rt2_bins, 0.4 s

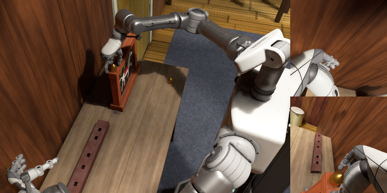R 677 -153 314, 0 0 -100, 38 93 0, 37, tips 13 14 134, 16 87 135, 7 47 80, -10 43 71. L 619 436 488, 12 -91 -40, -92 -25 29, 104, tips 9 10 133, 25 -112 135, 7 -113 135, -11 -113 131. Base. Camera 155 692 1305, 25 -58 -78, -92 -39 0

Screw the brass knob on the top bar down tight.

0 132 106 128 128 128 128 164 128 128 128 128 128 128 128 128 128 128 128 128 128 128 128 128 128 128 0 128 128 128 128 128 128 128 128 128 128 128 128 128 128 128
